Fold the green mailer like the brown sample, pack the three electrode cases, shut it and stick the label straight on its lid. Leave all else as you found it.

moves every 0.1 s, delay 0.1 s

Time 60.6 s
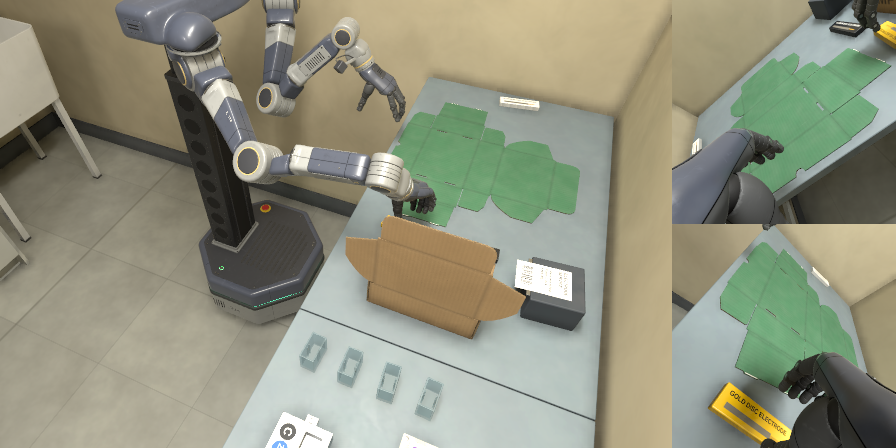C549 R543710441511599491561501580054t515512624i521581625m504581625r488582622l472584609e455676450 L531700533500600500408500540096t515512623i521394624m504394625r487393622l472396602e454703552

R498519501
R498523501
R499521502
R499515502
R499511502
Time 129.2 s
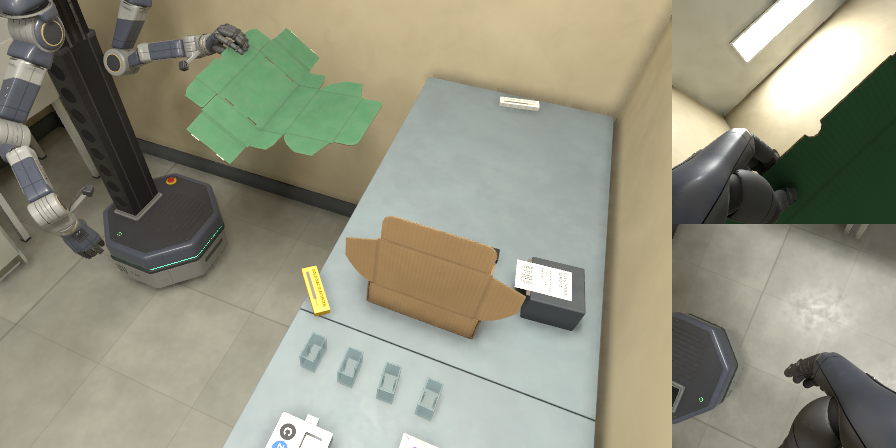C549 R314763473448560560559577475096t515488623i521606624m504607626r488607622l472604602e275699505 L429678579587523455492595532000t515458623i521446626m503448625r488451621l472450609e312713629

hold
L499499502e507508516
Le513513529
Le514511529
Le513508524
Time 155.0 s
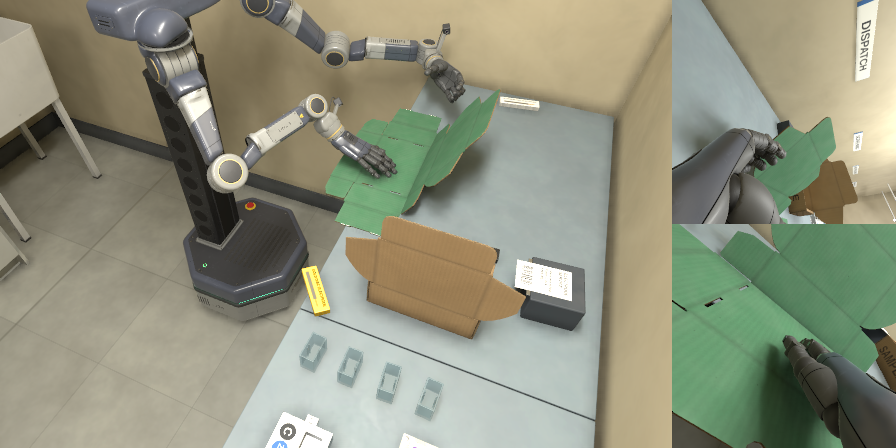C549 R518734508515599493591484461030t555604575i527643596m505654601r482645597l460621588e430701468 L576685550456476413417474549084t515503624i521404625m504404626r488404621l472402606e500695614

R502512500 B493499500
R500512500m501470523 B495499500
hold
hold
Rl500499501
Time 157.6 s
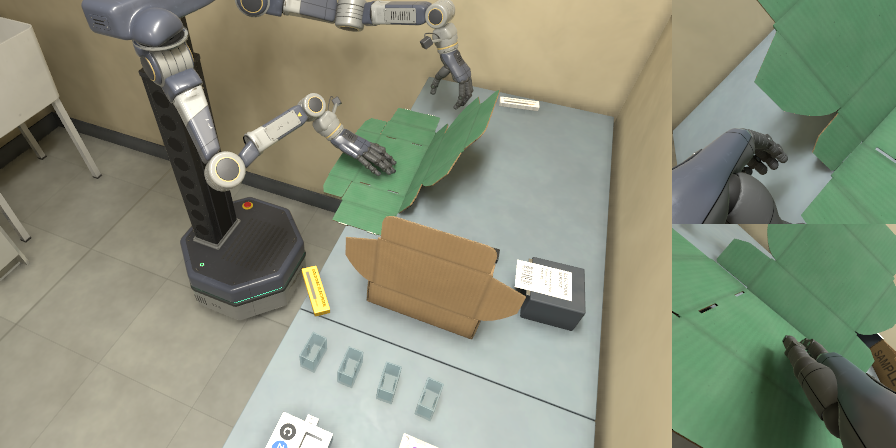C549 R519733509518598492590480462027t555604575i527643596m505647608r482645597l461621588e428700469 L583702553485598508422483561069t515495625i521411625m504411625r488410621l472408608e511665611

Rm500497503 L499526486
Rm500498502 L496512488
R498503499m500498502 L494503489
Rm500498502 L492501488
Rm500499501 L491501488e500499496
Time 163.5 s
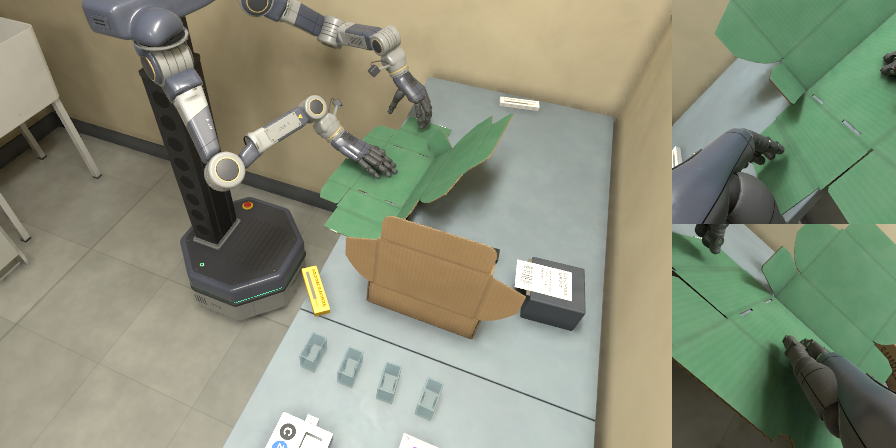C549 R519735508517598492590481461031t555604575i526643596m504655600r482645597l461621588e428701469 L555719552497600501419497558096t515511623i521396625m504394625r487394622l472396602e497689631

Rm502491509r500500499 L499513500
Ri501500501r500499500 L499509500501500500500
R499504501i501500500m501491510r500500499 L498508501
R499504504501498502500i500498502r500500501 L496507506501498502500
R498504507501496502500i500496504m501490510 L493507511501496503500m499499501
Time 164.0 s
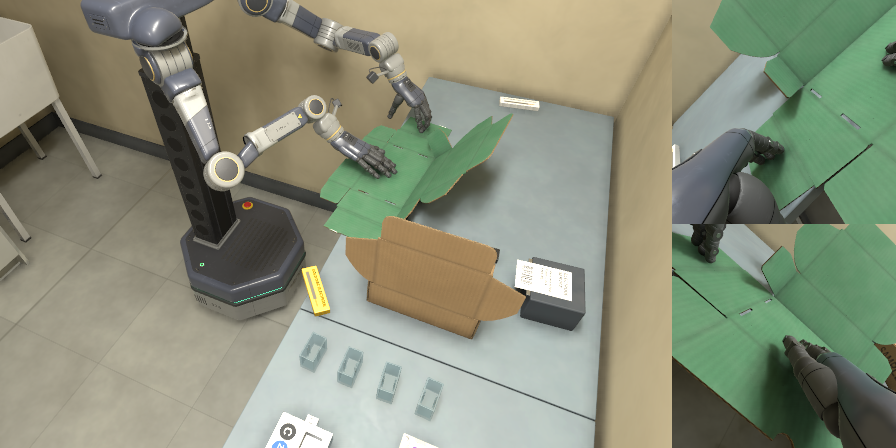C549 R519735508517598492590481461030t555604575i527643598m504655601r482645597l461621588e428701469 L555723552500600501418499558096t515512623i521396625m505393624r487394622l472396602e494692632

R497504510501495503500i501500499r500499501 L491506515502496503500
R496504511501495503500m503491509 L490506516502496503500m497505503e495502509
R496505511501495503500i502502497m504491509 L490505516502495503500m498508503
R497505511501495503500i502502497 L490505516502495503500i500498499m498511503
R497505510501495503500i501502496r500502497 L490505515502495503500m498513503
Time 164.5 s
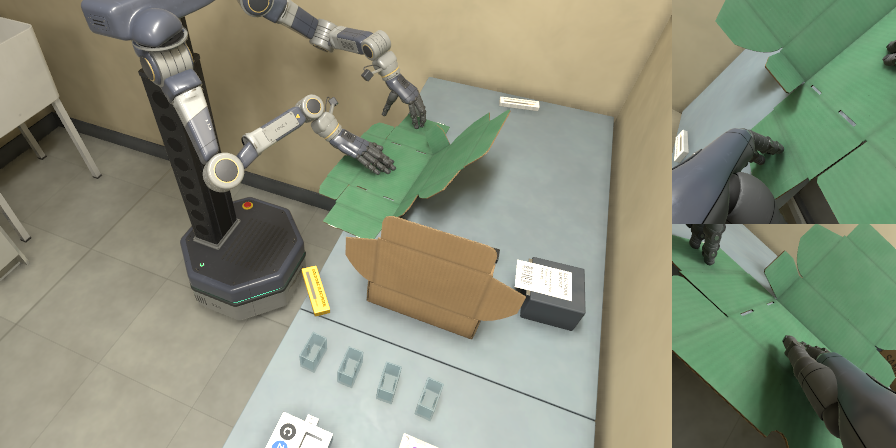C549 R518734512518598493592480467029t555604575i526642599m503653602r482643600l461621588e428701469 L551723558500600500415500552096t515512623i521395625m505385624r487394622l472396602e490694636

R497504509501495504500i501502496m505492508 L491505514502496503500m498515503
R498504506501496504500i501502495r500502496 L494505509502497503500m498516503
R499505504l500499500 L497504505i500496499m499516503
R499508502i500501497r499502496 L498495502i500497499m499515503
R499510502i500500501r500501499l499502497 L498484502m500515502
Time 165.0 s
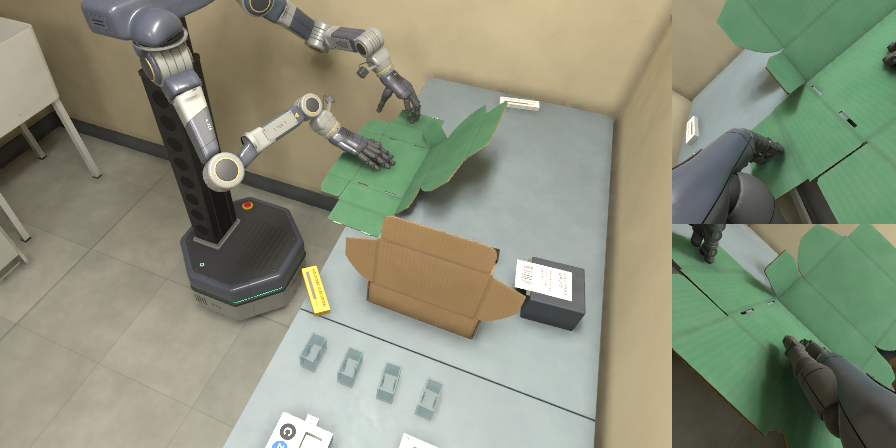C549 R517734515518598494594481473030t555604575i527643596m503653602r483644598l461620588e428701469 L548723563500600500412500547096t515512623i521396625m503390624r487394622l472396602e487697639

R499509502i499498504m505491510r500500501l499504495 L499476500m500505501
Ri499499502 L499476500m501493499
R498507501502499504500m505489512 L499485500m501490499
hold
Ri499498502m505489512r500498502
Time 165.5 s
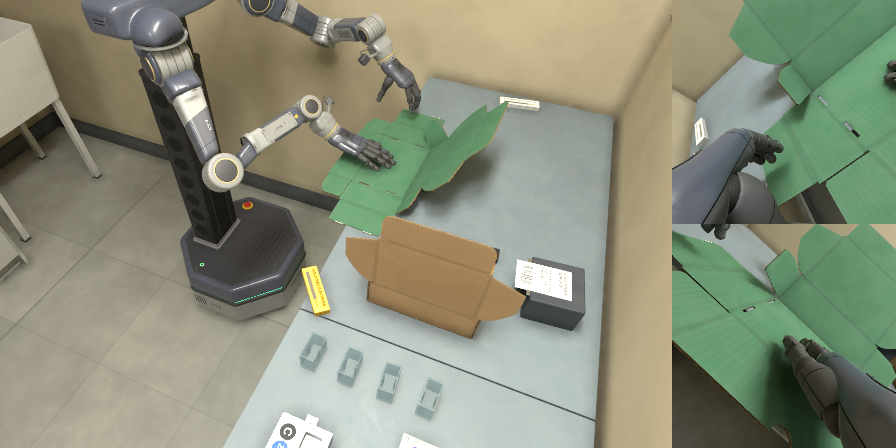C549 R517736515520598494594479473032t555604575i527644595m504656599r482646596l461620589e427702470 L547713563497600502412497547096t515512623i521394624m504397626r487394622l472396602e491692639

L500500500m500499499
Rm505488512r500498503
Ri499498503m504489512
Rm504488512r499497503
Rm504487513r499499501 L500499499
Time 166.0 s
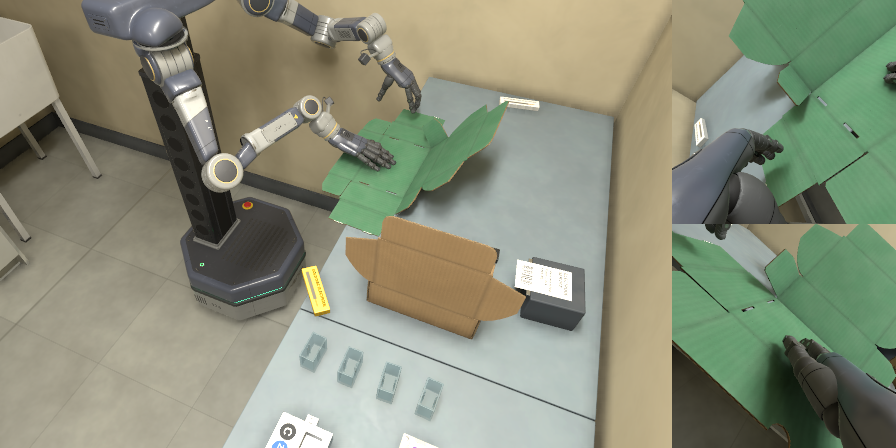C549 R517735515520598494594479473031t555604575i527644596m505656600r483646597l461620588e427702470 L547713563497600502412497547096t515512623i521394624m504394625r487394622l472396602e491692639

Rm504486514
R498507500r499497502
Rm504485514r499498502
Rr499497502
Rm503485514r499497503
Rm503485514
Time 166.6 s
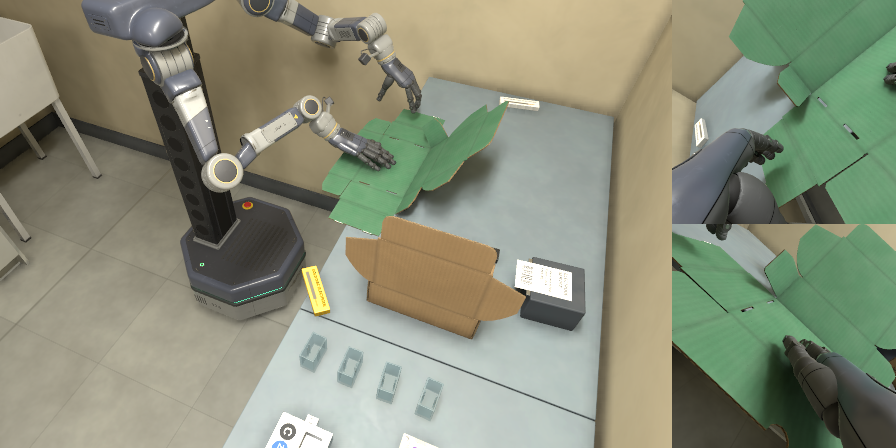C549 R517735515520598494594479473030t555604575i527644597m505654601r483644597l461620588e426702470 L548713563497600502412497547096t515512623i521394624m504394625r487394622l472396602e492692638

Rr499497504
hold
Rm502485514
Ri499499501r499499502
Rm502485514
R497510501r499499501 L505499497500501500500t500489501i500511501m500508500r500507500l500505503e505494499
R497513501i498499501 L515497493501502501500t500484501i500515501m500513500r500512500l500509505
R497514500m502484515r499499500 L522496489501504502500i500514500m500513500r500511500
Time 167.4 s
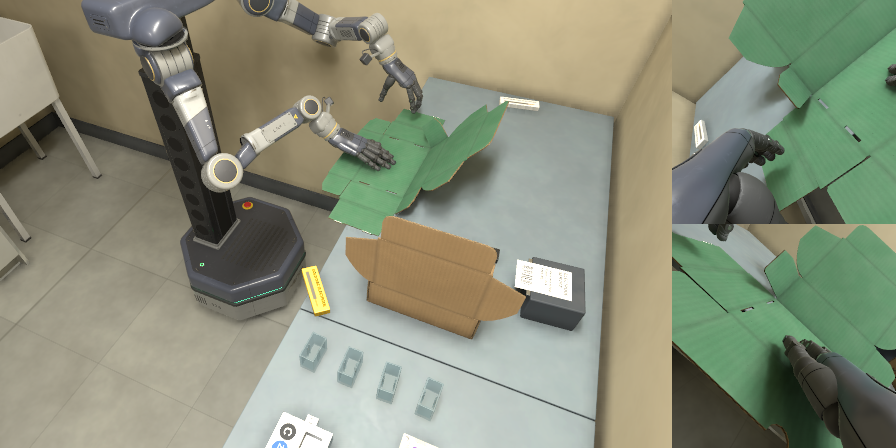C549 R517735515521598494594478473030t555604575i527644597m505654601r482645598l461621588e426702470 L549713562497600502412496548091t515506624i521401625m504399625r488398622l472398604e492691638

Rr500499501 L525496487501505502500t500496500i500502500m500502500r500508500l501507503
R498512500i499498502r500498502 L525496486501504501500t501483500i500509501m500506500r500506500l501505502
Rm502482517r500497503 L524496486501504501500t500499500i500502500m500504500
L524496486501505501500i500501500
Rm502481518 L524497485501506502500
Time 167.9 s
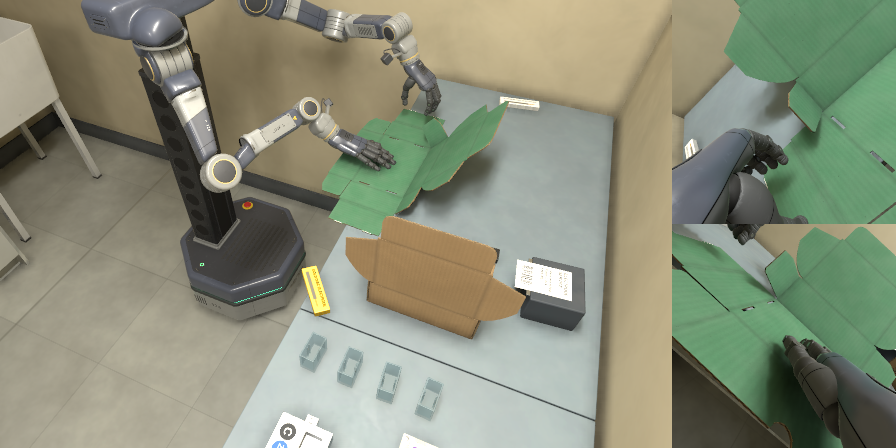C549 R518736515522597493594477474031t555604575i526644596m504655600r482645596l460621588e426703470 L563711556493600505417492555064t515491625i521413626m504410625r488410622l473408608e501683630

R497511500i500497503r501497504 L522498483502507502500e514480477
Rl500499500 L518498481502509502500
Rm502480518 L510499479502508502500
Ri500497504m502480518l500502497 L496502477501504501500
Rl499504495 L484503480
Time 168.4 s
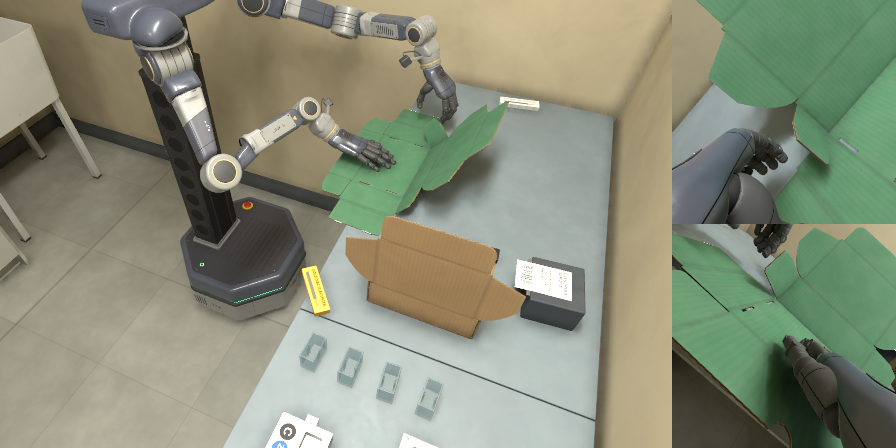C549 R518736515522597493594477474030t555604575i527643596m504655601r482645597l461619590e426703470 L572710546490599509426486566070t515495624i521411626m504411625r488410622l473408608e509673617

Rm502480518 L476502486499500499500
Rr501497503 L474500489498500498500
Rm502479519 L475500487497498497500
L478501482497497497500e498506499
Re507495498 L482502477497496497500
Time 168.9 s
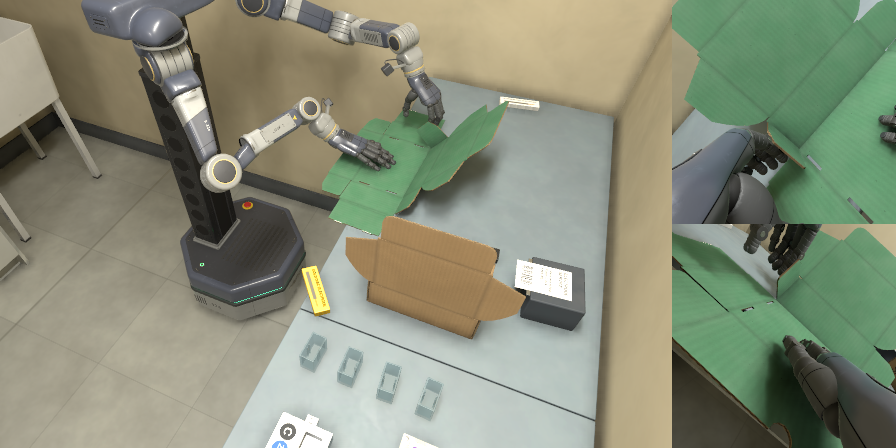C549 R518736515522597493594477473030t555604575i527643597m505654601r482645597l461620589e426703470 L560711537493600506424491565070t515495624i521411626m504411625r488410622l473408608e507678616

Ri499498503 L487504474497496497500
L493508472497496496500
Ri499498501m501478519 L500512473497496496500i501500500
Ri499495505 L505515475498496498500
Ri500498501 L506513481499497499500
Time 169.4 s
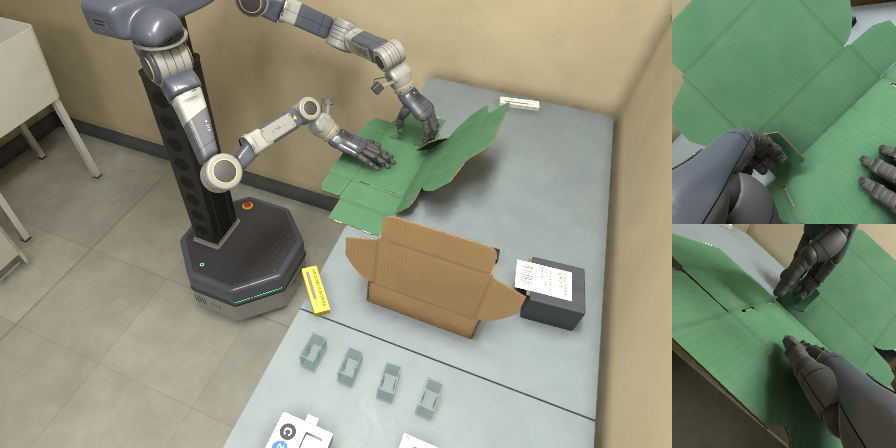C549 R518736515523597494594477474030t555604575i526643598m505654601r482645598l461620588e426702469 L557715522499600500419499559069t515496624i521411626m504411625r488410622l473408608e506680609

L504506490
Ri500499500 L495499500t500492500i500507500m500507500r500507500l500507501
Ri500499499 L482492507t500488500i500511500m500512500r500512500l500511501
Ri500499499r501499502 L476489509500504500500t500488500i500511500m500512500r500512500l500512500e500502515
Ri500499499 L481490506501514501500t500489500i500510500m500510500r500510500l500510500
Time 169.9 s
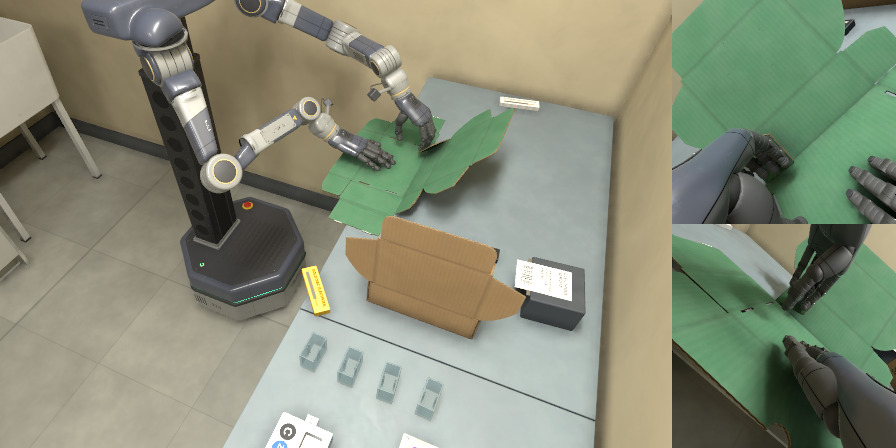C549 R518736515523597494593476474029t555604575i527642598m505653602r482644598l460621588e426702469 L553715520500600500419501558052t515487624i521420626m504420625r488419622l473418609e505682607

Ri500500498 L488490501502522502500t501492499i500504499m500502499l500505500
Ri500500497r501498502 L490490496502525502500t502478496i499512498m500505499l500503500
Ri500501496r501497503 L493491496501521501500t503465488i499519495m500510497
Ri500499498r501497502 L496496497501511501500t503469489i499518496m500511498
Ri500501498r500499501 Lt498517504i501492502m500498502
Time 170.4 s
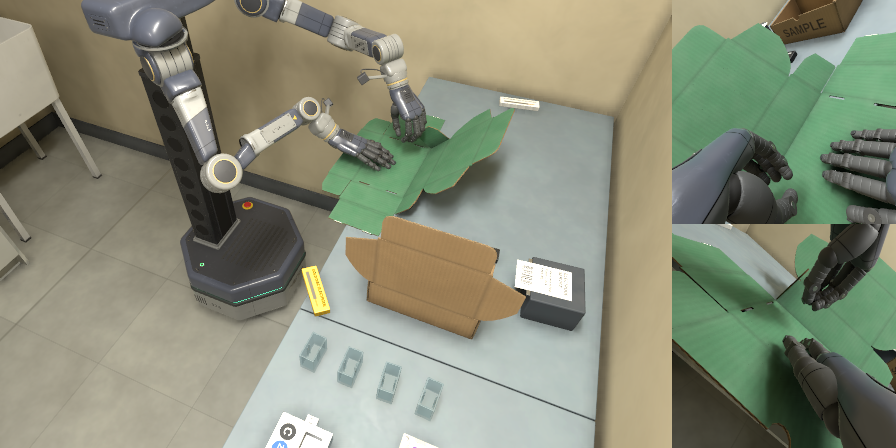C549 R518736515523597493594476474030t555604575i527643596m505654601r483644598l460621588e426702469 L547710519499600503445497584004t517455618i520440622m504432623r488427622l473425609e507679610

Ri500501500 L500500500
Rm501478519 Lt498525507m500494502
Ri500500502m501477519
Ri500499503
Ri500499502
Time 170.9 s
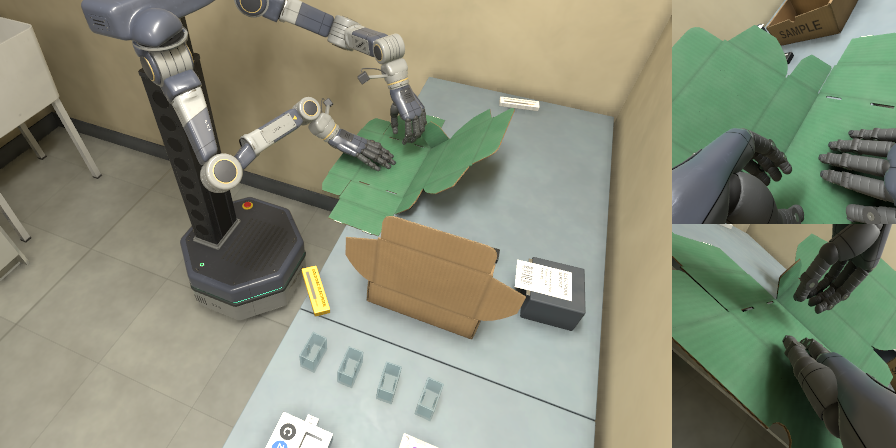C549 R518736515522597493594477474031t555604575i527644596m505654601r482645597l460621588e426702469 L546710519498600503446496584035t515478625i521428625m504428625r488427622l473425609e507679610

Ri500499501 L500501501
Ri500501499r500498502
Ri500499500m501476520l500499500
Ri500499501
R497511500l500503497
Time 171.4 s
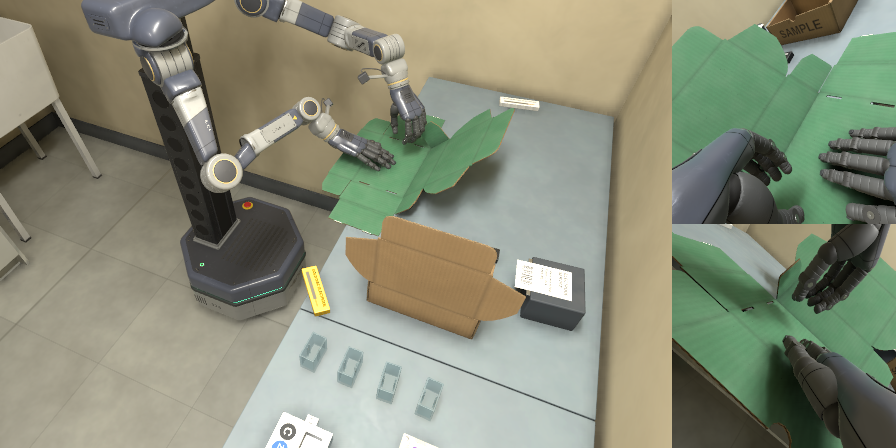C549 R518736515522597493594477474030t555604575i527644596m505654601r482645597l461619590e426702469 L546710519498600503446496584036t515479625i521428625m504428625r488427622l473425609e507679610

R499504500m500476520l499504495
R502495498
R508487495
R513480490502501506500m500480515r500501499 L500499500
R506471482503506508500m500485510e518480493
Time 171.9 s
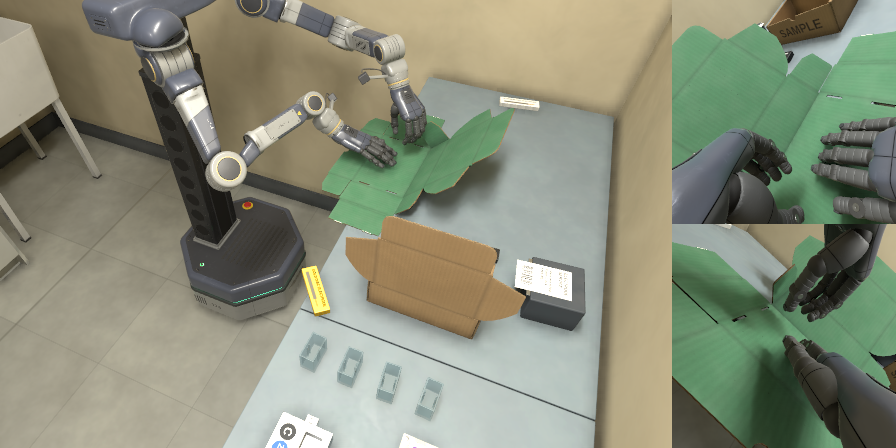C549 R520731514519598494594480474023t555604575i527643597m506639615r483643599l460620588e429700469 L547710519498600503446496584036t515479625i521428625m504428625r488427622l473425609e507679610

R494464474504512510500m498498502e515479491 L499500500500501500500
R487460473504512508500m499516489r500501499e509481489 L499503498500509499500
R484461472503509507500m499521483e504483488 L500507496501519499500
R481463471502504506500m500517485e496485484 L501509495501524499500
R478466471502499504500e487487481 L502509494501525498500
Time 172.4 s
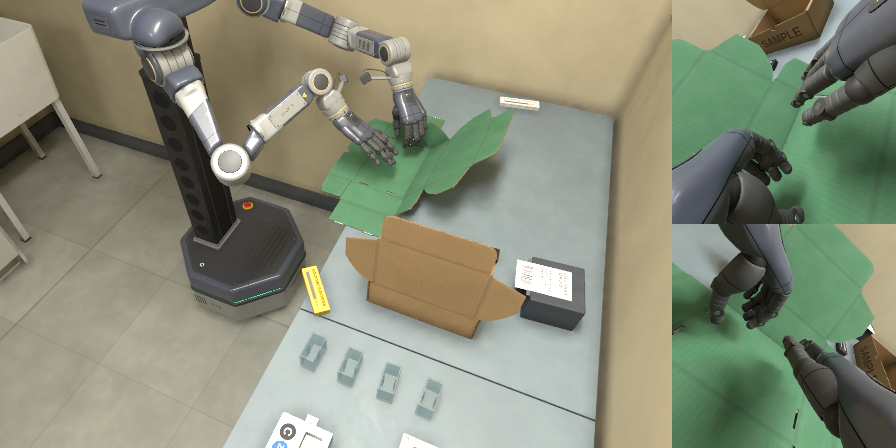C549 R516711500504600498590496457027t556603575i527643597m504647608r482645597l460620588e435690464 L547713518500600504463496593036t515479625i521428625m504428625r488427622l473425609e507679609

R476471469501496503500m500504496e481490481 L503509493501525498500
R475476466501495503500e476493482 L503509493501525498500
R478484461502493504500e473495483 L503509493501525498500
R481491457502492505500e473495485 L503509493502524498500
R486494454502492505500e476493487 L502510495501516499500
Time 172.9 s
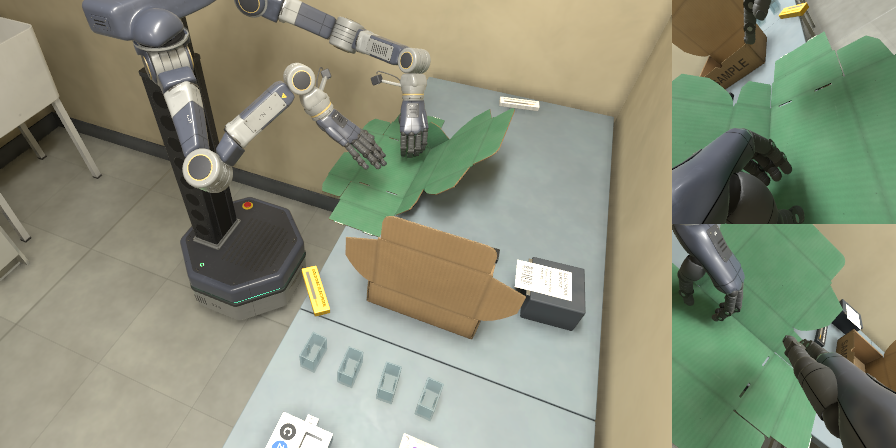C549 R504698480497600501594503466030t555604575i527643597m504653602r482645597l460620588e424685453 L550718514505600506510494599036t515479625i521428625m504428625r488427622l473425609e508675600

R490494455502493505500 L500511499
R494496471501496503500 L499513502
L499513503
R500500501499500500500 L500515503
L500519504i500497501
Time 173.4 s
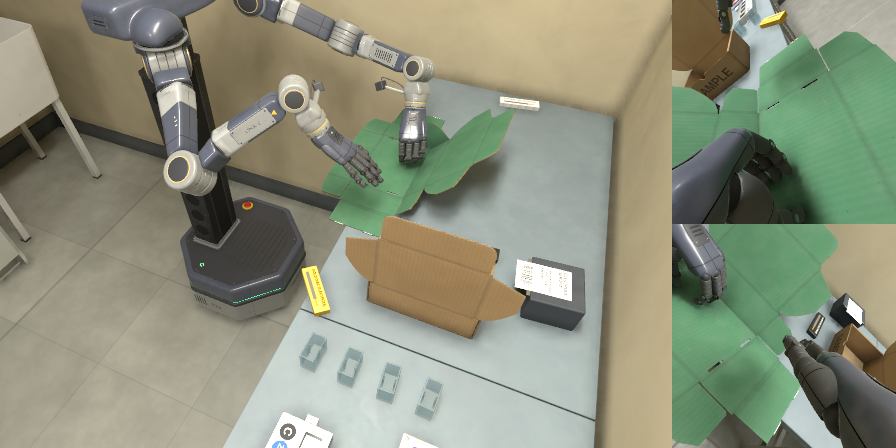C549 R500696464491600503596509474030t555604575i527643597m504653602r482645597l460621588e415682448 L550722512506600504519495598034t515479625i521430624m504428625r488427622l473425609e507675595

L500520505
Li500494502m500498501
Li500493503m500497501
L501519506i500492503
L501519506504500499500i500491503m500496501
Li500490503
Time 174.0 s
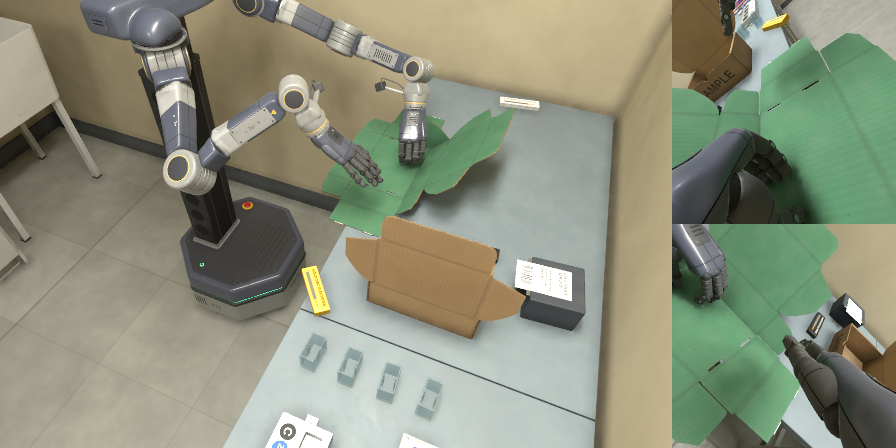C549 R500696464491600502596509474030t555604575i527643597m504653602r482645597l460621588e416682448 L550723512506600502519497598034t515479625i521432624m504428625r488427622l473425609e507676594

Li500489503m500496501
Li500488503
R502500500 Li500487503
R503501500l500502497 Li500486503
Li500485503
hold
Li501484503
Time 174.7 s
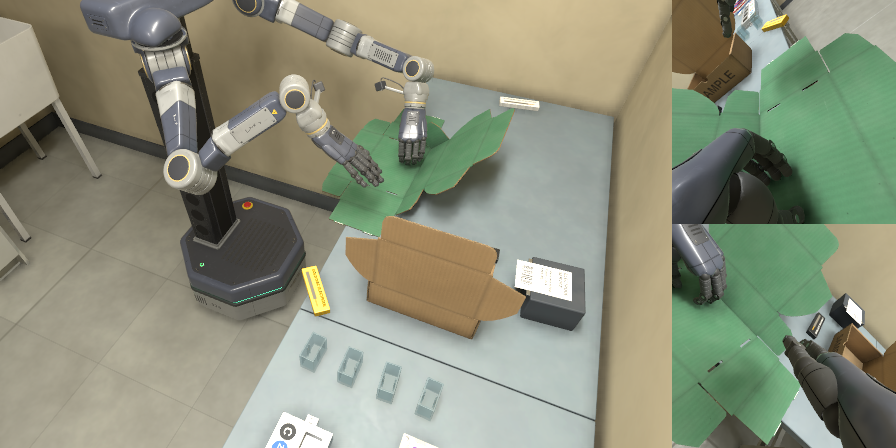C549 R501697464491600502596509474030t555604575i527643597m504653602r482645597l461621588e416682448 L550722512506600502519497598035t515479625i521431625m504426625r488427622l473425609e507676594

Lm501499501
Rt502500500i500499501l500500499 Li501483502m501500501
Rt516486508i499493508m500495504r500499501 Li500482502m500502500
Rt522459526i497480518m500484513r501491509l501500499
Rt506430542i495472522m500469519r503478518l504496504 Li500481502
Rt466412542i496473518m500467517r504473519l507493507 Lm500502500
Rt445423525i497481510m500471510r503478512l508491508 Li500480502
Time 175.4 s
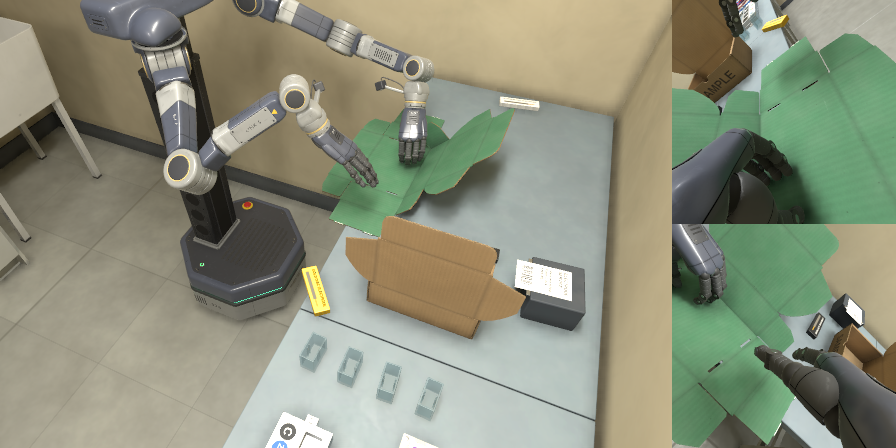C549 R501697464491600502596509474058t574552608i523620617m504629619r484630611l464615594e416682449 L550722512506600502520497598035t515479625i521431625m504427626r488427622l473425609e507676594

Rt454452507m500483504r502482507
Rt477477498l504494504 Li500479501
Rt487492498l502496503
Rt493497499 Li500478501
R507500494t495508501i500489502m500492500r500491500l501496503
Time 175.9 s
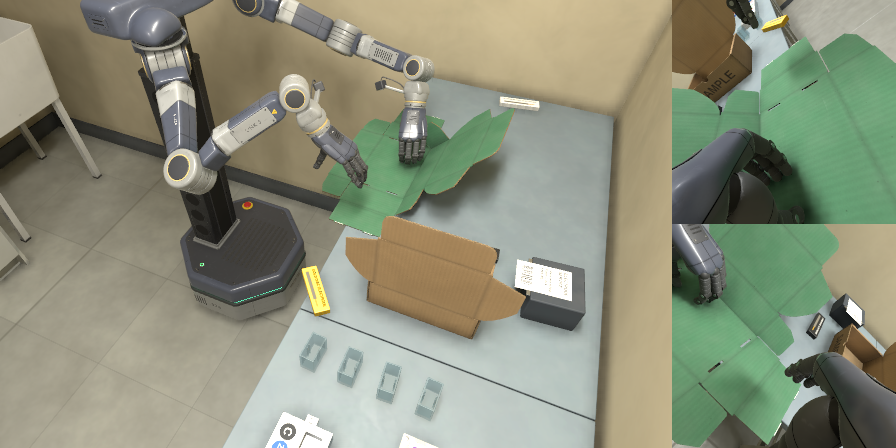C549 R501696465491600502596509474096t520489624i521606624m504607626r487607621l472604603e416682449 L550722513506600502520497598035t515479625i521430625m504428626r488427622l473425609e507676594

R520501483500499501500t499511501i500484501m500488499r500487500l500491504
R529502476501499502500t500513501i500486501m500489500r500487500 Li501478501
R532502475501499502500t500510500i500497499m500490500r500494500l500495502
R533503475500498502500i500498500m500495500r500495500l500496502
R533505476500498502500m500496500e524482503 Li500477501
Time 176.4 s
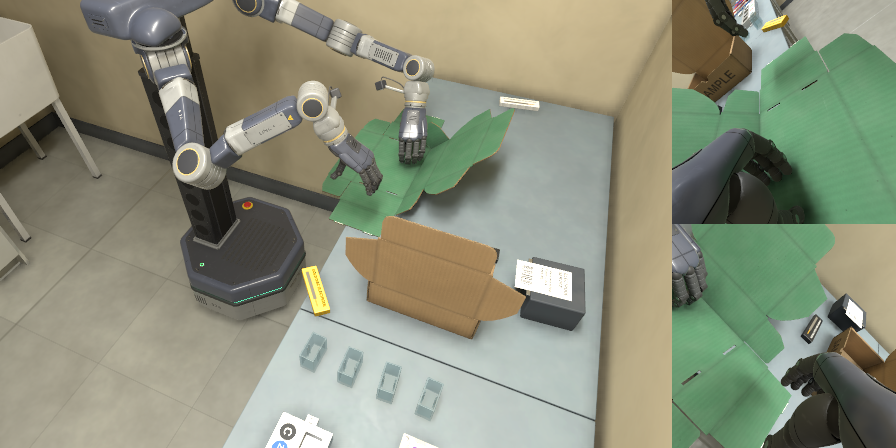C549 R511697456489599503596512476075t515502626i521591625m504593625r487593621l472595607e424678449 L550722513506600502520497598035t515479625i521429625m504428626r488427622l473425609e507676594

R533507478501499502500t500495499i500497500e525482505
R533510479500498502500t500503501i500494500m500496500e528483509
R532514482500498502500t500501500i501500500m500499500
R529521486500499502500i500502500
R524528492500499501500i500503500 Li500476501
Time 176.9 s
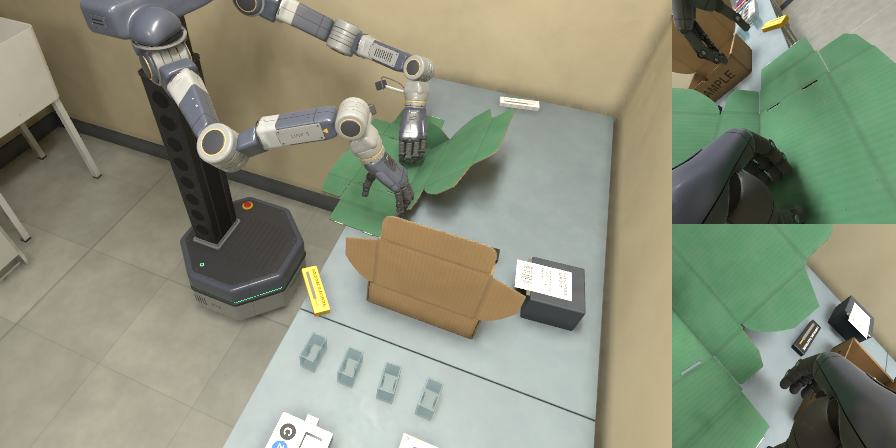C549 R529701445484599504596517479067t515505625i521586625m505588625r487590621l472592608e439668454 L550722513506600502520497598035t515479625i521429625m504428626r488427622l473425609e507676594

R517534499
R511532505
R508521508 Li500476500
R508510509
R507504510
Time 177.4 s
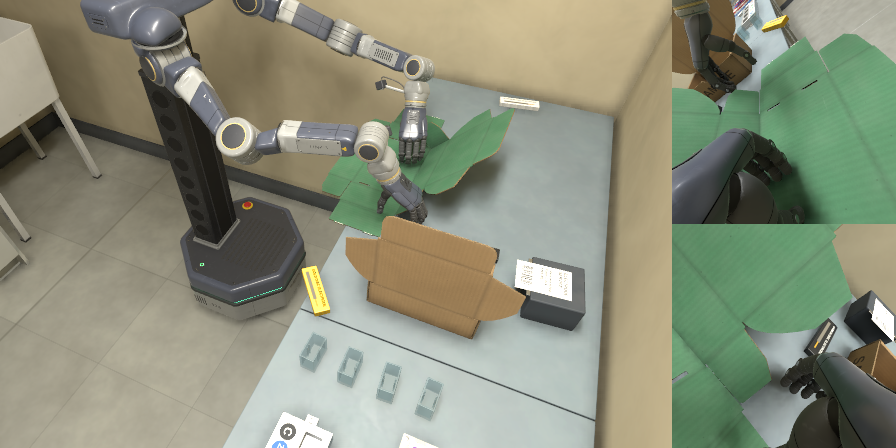C549 R538715446483598504596518480070t515504625i521589625m505589625r487590621l472592608e446670461 L550722513506600502520497598036t515479625i521429625m504428626r488427622l473425609e507676595

R506502511 Lm500499500
R505502513 Li500476501
R503502510 Lm500499500
R502501504 Li500476501
hold
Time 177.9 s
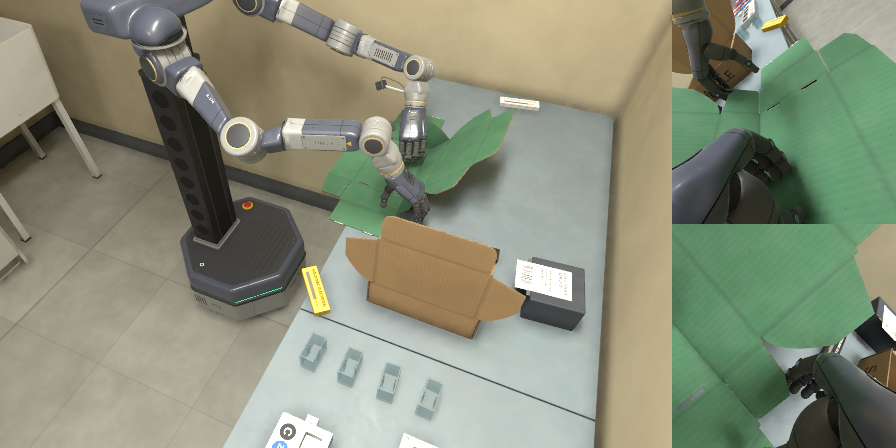C549 R540716453483598503596517480070t515504625i521589625m505589625r487590621l472592608e447671463 L550722513506600502520497598036t515479625i521428625m504428625r488427622l473425609e507676595

hold
Li500477501
hold
R500502498
R500502497 Li500478501
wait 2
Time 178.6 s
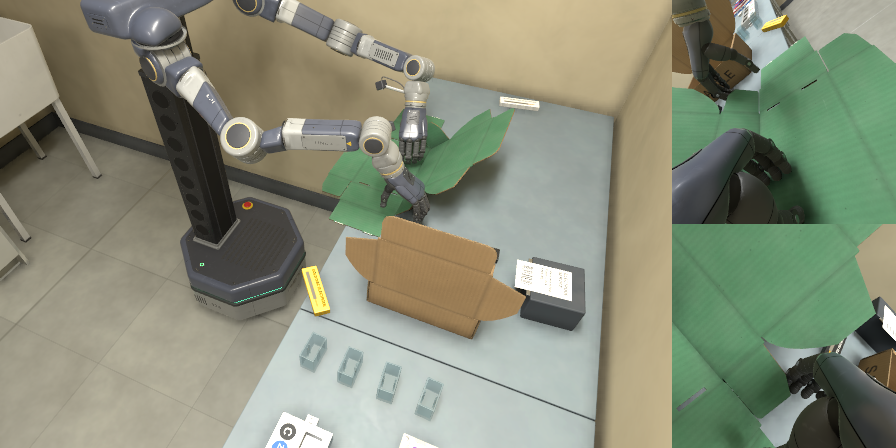C549 R540716452483598503596517480070t515504625i521589625m505589625r487590621l472592608e447671463 L550722513506600502520497598036t515479625i521428625m504427625r488427622l473425609e507676595

hold
Li499479502m500501500
Re503507505
Re504512510
Re506513512 Lm500499500
Re505511512 Lm500499500
Re505509510
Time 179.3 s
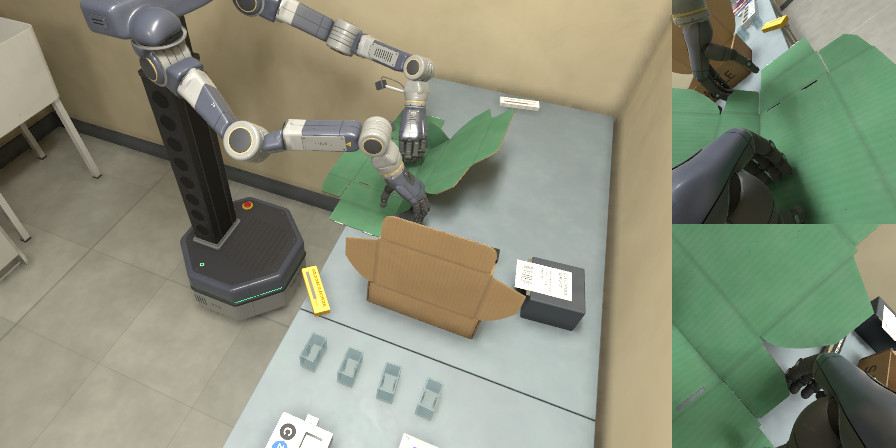C549 R540716452483599504597517480070t515504625i521589625m505589625r487590621l472592608e449675466 L550722513506600502520497598035t515479625i521429626m504428625r488427622l473425609e507676594

Re506508511 Li500477500
Re506509513
R501502499
hold
hold
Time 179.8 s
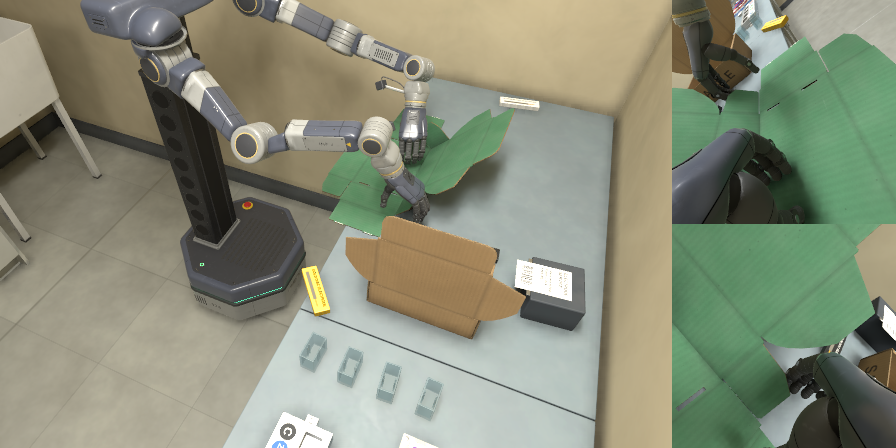C549 R540716452483598504596517480070t515504625i521589625m505589625r487590621l472592608e451680472 L550722513506600502520497598036t515479625i521428625m504427625r488427622l473425609e507676594

R491497507 Li500477501
R482493516
R478491518
R477492518500499500500
R480494520500499498500i501499500
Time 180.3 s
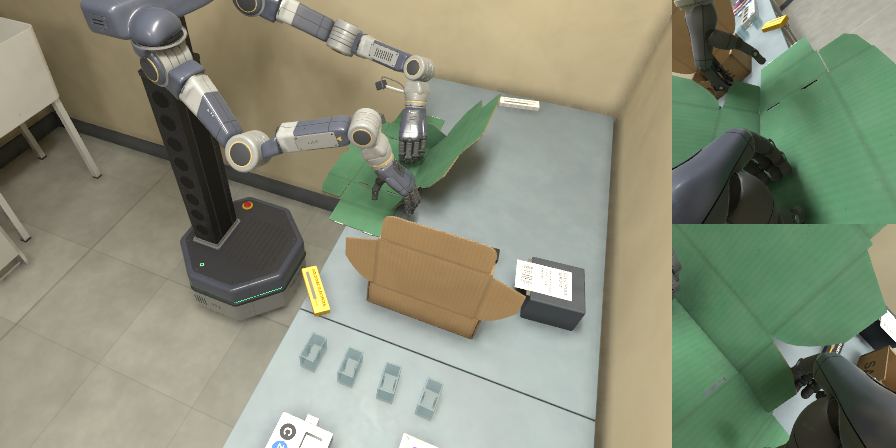C549 R532713459484599503597517480070t515504625i520590625m505589625r487590621l472592608e444689471 L550722513506600502520497598036t515479625i521428625m504427625r488427622l473425609e507676595

R484497524500500497500 Li500478501
R493499527500501496500
R503499529499502496500i501499500
R510500529499503496500
R515502527499504496500
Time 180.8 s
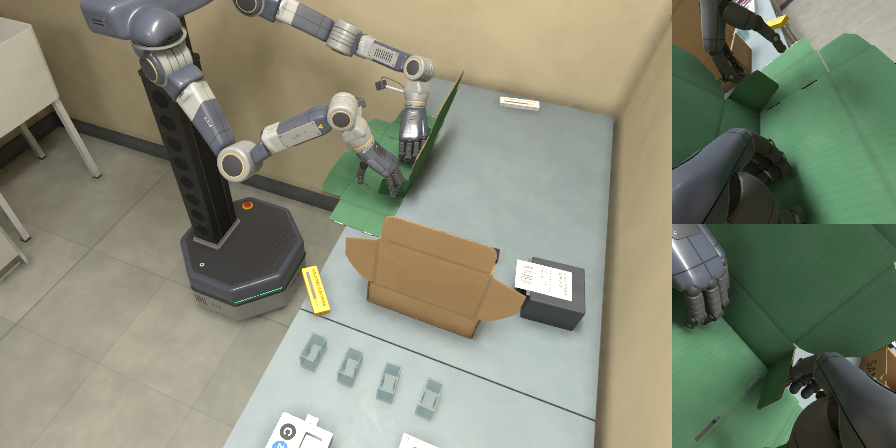C549 R526711471490600502597510478070t515504625i521589625m505589625r487590621l472592608e440696475 L550722513506600502520497598036t515479625i521428625m504427625r488427622l473425609e507676594

R520506522499504495500
R523511518498503494500
R525515512499504496500 Li500479502
R525515507500504499500
R516510502i501501501
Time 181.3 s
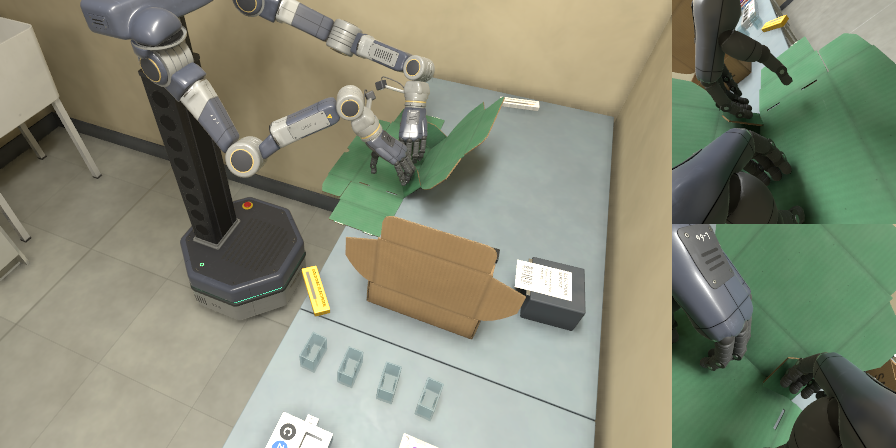C549 R537715483499600500596501470069t515504625i521588625m505589625r487590621l472592608e443698481 L550722513506600502520497598036t515479625i521428625m504427625r488427622l473425609e507676594

R503503501t500496500i501506501m499505500r500504500l500503499 Li500479501
R483493511499500498500t500488500i500515500m500514500r500510500l500510496
R465486522499499496500t500484498i500520496m500517500r500513500l500511495
R455487524498497493500i500515495m500512500l500508496 Li500478501
R450491522496497489500i499506498r500506500l500505497
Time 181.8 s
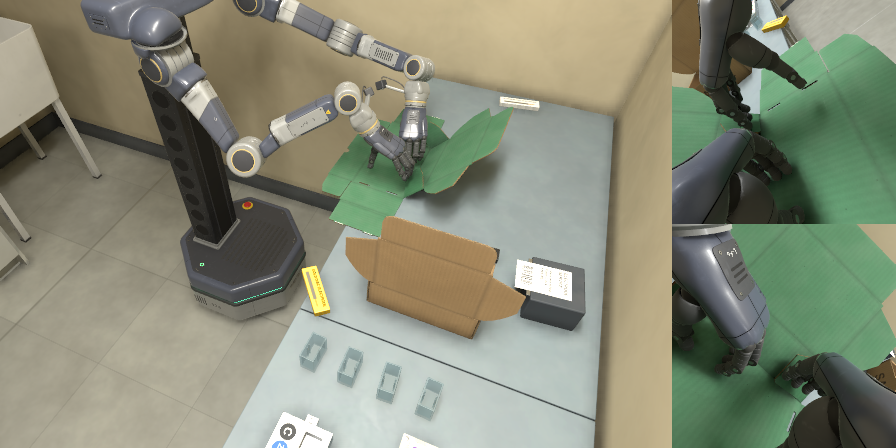C549 R533713490503600499595497469095t515493624i522604625m504601626r487599621l472599605e440702483 L550722513506600502520497598036t515479625i521429626m504427625r488427622l473425609e507676595

R447497519496497487500i499502500r500504500
R447502517496497486500i500499500 Li500478500
R453506515496498487500e436528536
R460508515496499489500e438520543 Li500477500
R465510516497500491500e438511558
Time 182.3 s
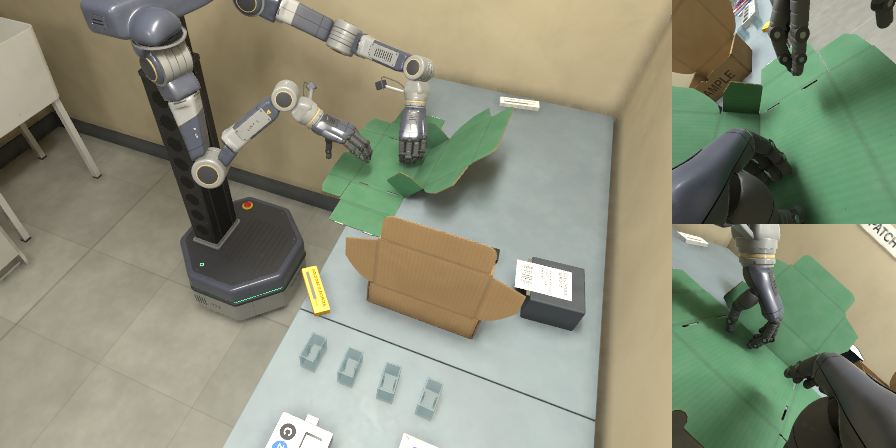C549 R506712500528596493592471475096t515488623i521603625m504606626r487607621l472602604e409720496 L550722513506600502520497598036t515479625i521428625m504427625r488427622l473425609e507676594

R469514517498500492500i500504499e438500569
R472519517498501493500e437489566
R472527517498502493500e434478554
R471536517498502492500e431466544
R476545515497501492500 Li501479502
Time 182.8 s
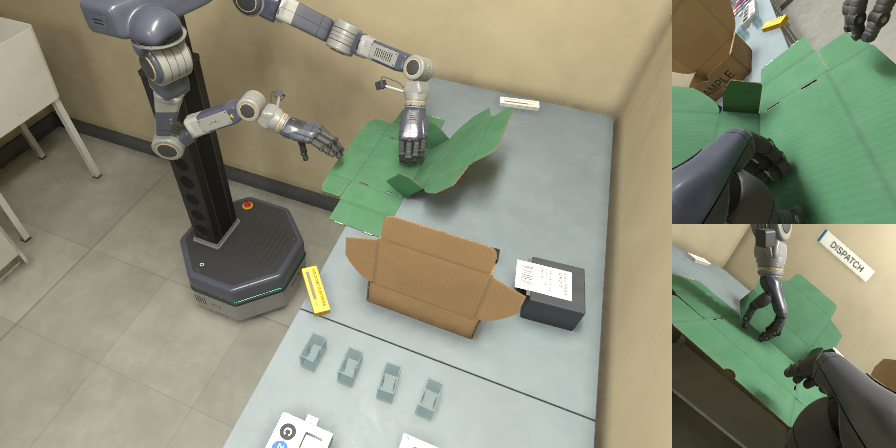C549 R488720509544589488586455476096t515488623i521606624m504607626r487607621l472602603e373718528 L550722513506600502520497598037t515479625i521427625m504427625r488427622l473425609e507676594

R486552510497500493500 Li501480502
R502548501499500495500
R522536489500500497500 Li501480501
R528515484
R518488489501500502500
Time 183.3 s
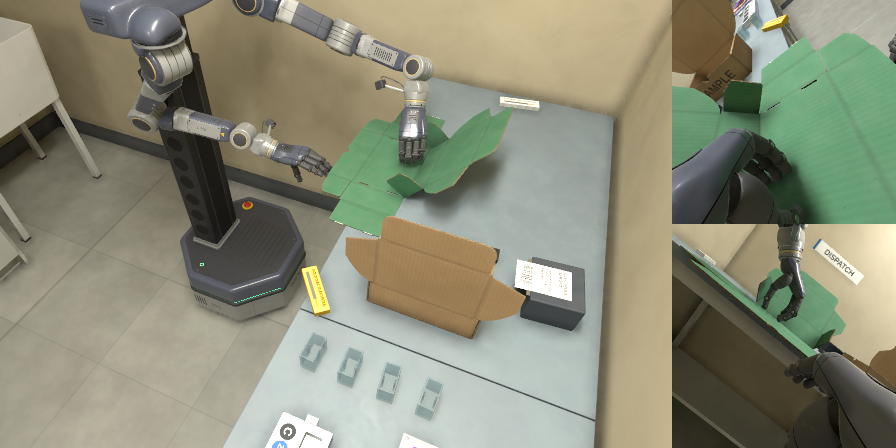C549 R485743512553583484580444477096t515488623i521606624m504607626r487607621l472602603e362708541 L550722513506600502519497598037t515479625i521427626m504427625r488427622l473425609e507676595

R508470495502500503500
R504462497502500504500 Li500480501
R506461496502500506500m500503499
R511461494502500508500m500505498
R516464491503500510500m500506498
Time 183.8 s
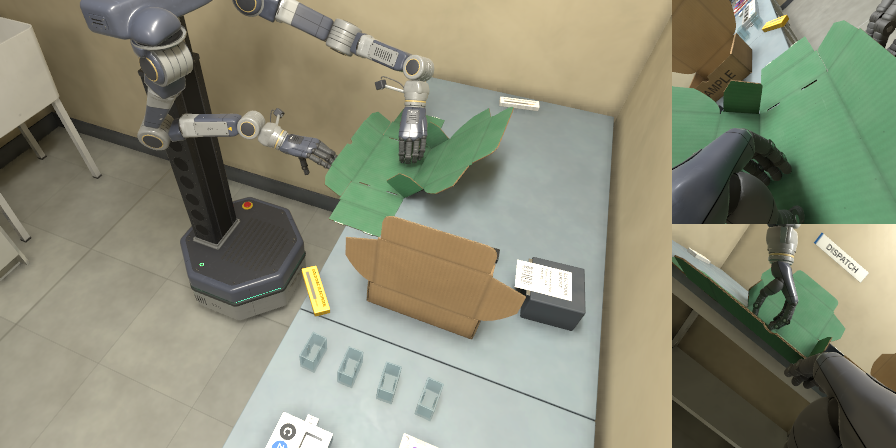C549 R490730509548587486583450475096t515488623i521606624m504602627r487607621l472603603e368716530 L550722513506600502519497598036t515479625i521428626m504427625r488427622l473425609e507676595

R520469488504500511500m500507498
R524475486505500513500
R530481483505499515500m499507498r501501500e578498440
R534487481505499515500
R535497482504500513500m499507498r500502500 Li501480500
